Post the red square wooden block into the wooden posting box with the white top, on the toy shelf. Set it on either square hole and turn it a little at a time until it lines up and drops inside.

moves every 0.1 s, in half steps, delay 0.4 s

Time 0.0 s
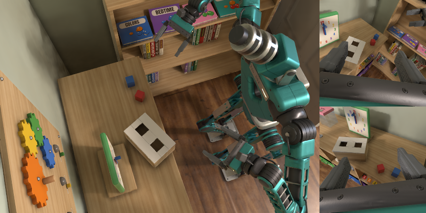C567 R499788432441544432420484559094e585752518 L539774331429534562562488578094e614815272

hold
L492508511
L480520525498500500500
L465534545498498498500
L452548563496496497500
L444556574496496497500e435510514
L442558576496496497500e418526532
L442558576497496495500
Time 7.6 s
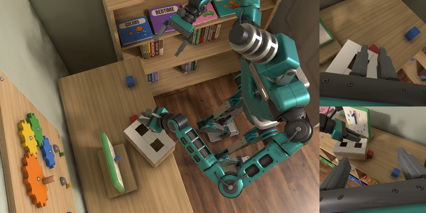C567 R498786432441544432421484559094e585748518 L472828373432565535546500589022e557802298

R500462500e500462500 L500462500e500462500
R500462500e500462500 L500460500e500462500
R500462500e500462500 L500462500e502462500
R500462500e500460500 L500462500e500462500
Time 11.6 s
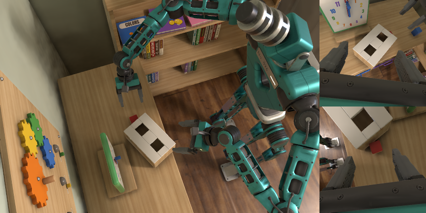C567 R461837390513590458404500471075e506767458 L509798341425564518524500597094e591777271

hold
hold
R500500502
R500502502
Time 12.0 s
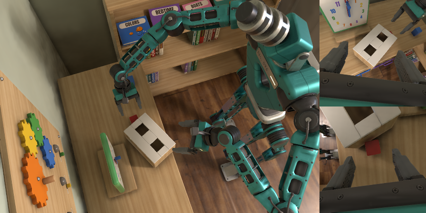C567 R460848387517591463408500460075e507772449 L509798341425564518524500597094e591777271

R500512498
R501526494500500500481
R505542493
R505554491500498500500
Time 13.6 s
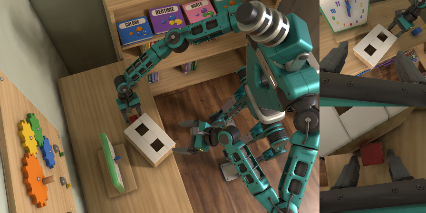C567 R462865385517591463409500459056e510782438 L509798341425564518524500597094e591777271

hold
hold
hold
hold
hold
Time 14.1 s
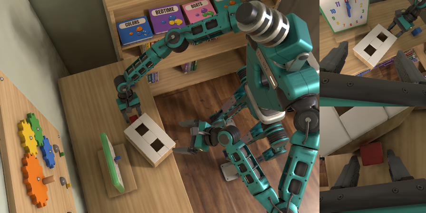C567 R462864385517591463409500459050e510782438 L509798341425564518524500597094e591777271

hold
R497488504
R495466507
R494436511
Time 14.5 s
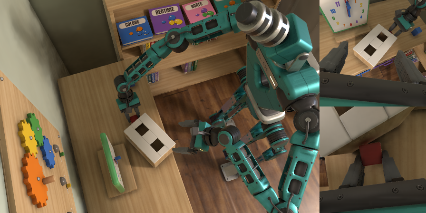C567 R462864385517591463409500459037e510782438 L509798341425564518524500597094e591777271

R496410515
R499394508
R508392489
R522408463500498498500
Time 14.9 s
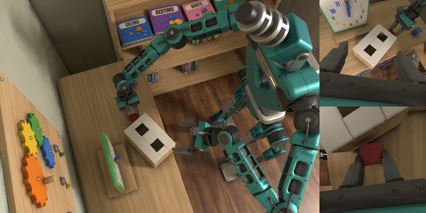C567 R461857386516591463409500459037e508777444 L509798341425564518524500597094e591777271

R537434435
R542470426500498500500
R537502431
R526524449498498500500
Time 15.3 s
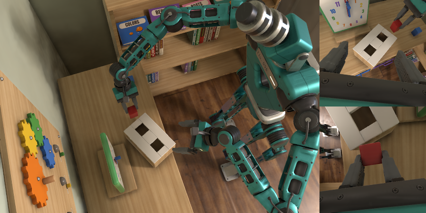C567 R462835384517591463409500459037e505765452 L509798341425564518524500597094e591777271

R515534470
R506526487
R503512496
hold
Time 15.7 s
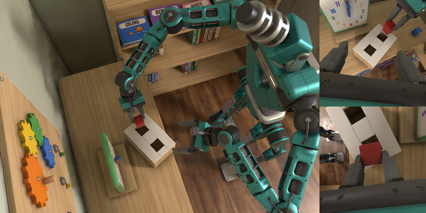C567 R470833369517591463409500458037e505764446 L509798341425564518524500597094e591777271

hold
hold
R500502500
R500504500
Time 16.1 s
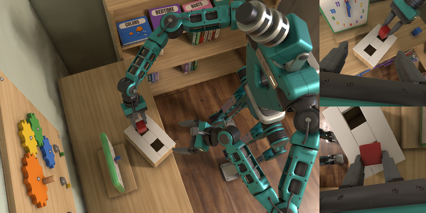C567 R471837368517591463410500457037e505766444 L509798341425564518524500597094e591777271

R500508500e500496498
R502508500
R502508500
R502508500
R500508500500496500500
R498504500500486500500
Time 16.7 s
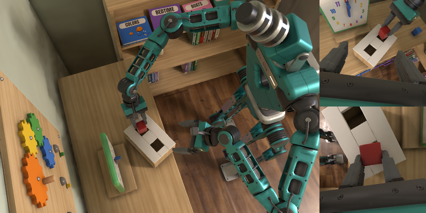C567 R471838368517591463410500457037e505766443 L509798341425564518524500597094e591777271

R498500500500480500500
R498500500500480500500
R498502498500480500500
R498502498500480500500
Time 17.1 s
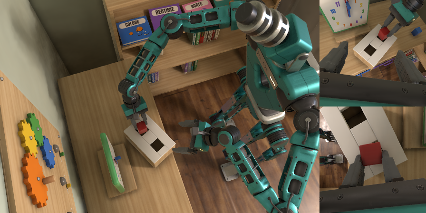C567 R472840368518591463411500455037e505767442 L509798341425564518524500597094e591777271

R500502500500480502500
R500502500500480502500
R498506500500484500500
R498508498
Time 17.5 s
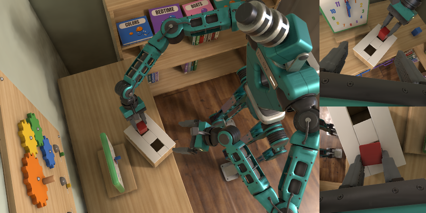C567 R471840367524591467419500442037e506769437 L509798341425564518524500597094e591777271

R500508500
R500508500
R500510500
R500510500
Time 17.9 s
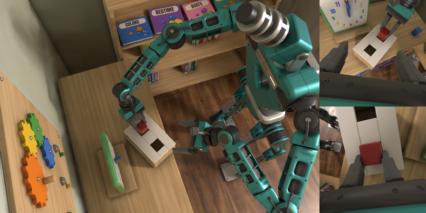C567 R471841367528591470427499432037e507770432 L509798341425564518524500597094e591777271

R500506500500500500528
R500502500
hold
R500502500
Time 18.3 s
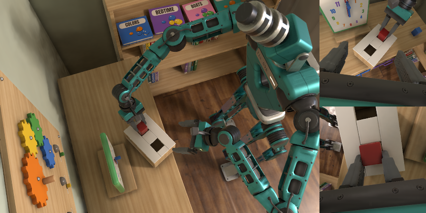C567 R471843367528591470427499432037e508771432 L509798341425564518524500597094e591777271

hold
R500500500
hold
hold
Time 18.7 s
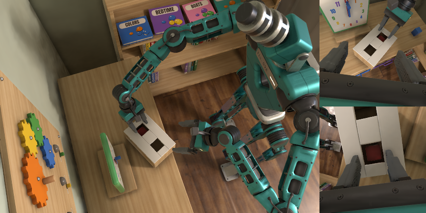C567 R471844367528591470427499432060e508771431 L509798341425564518524500597094e591777271

hold
R495478505500500500529
R488452512
R478428523
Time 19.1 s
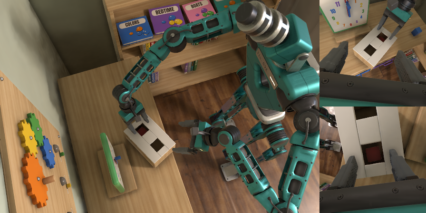C567 R471844367528591470427499432065e508771431 L509798341425564518524500597094e591777271

R473418532
R468424535
R470440534
R476456527
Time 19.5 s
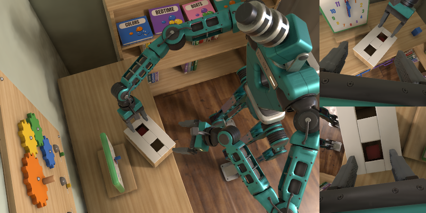C567 R469837369527591470427499432070e506766435 L509798341425564518524500597094e591777271

R481470519
R490486511
hold
R500500500
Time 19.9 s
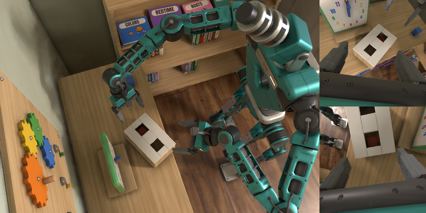C567 R462822376527591470427499432094e505760438 L509798341425564518524500597094e591777271

hold
hold
hold
hold
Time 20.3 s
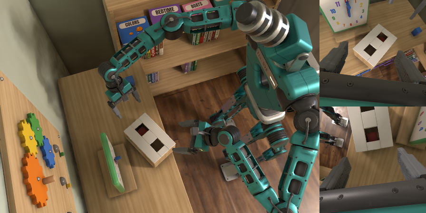C567 R461819378528591470427499432094e505759438 L509798341425564518524500597094e591777271

hold
hold
hold
hold
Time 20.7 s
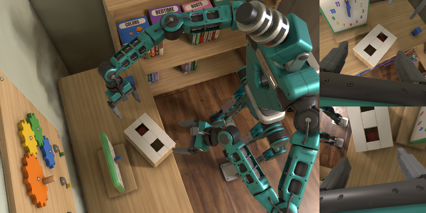C567 R461819378528591470427499432094e505759438 L509798341425564518524500597094e591777271

hold
hold
hold
hold
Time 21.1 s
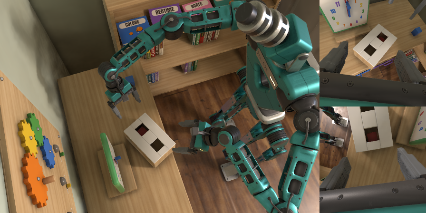C567 R461819378528591470427499432094e505759438 L509798341425564518524500597094e591777271

done
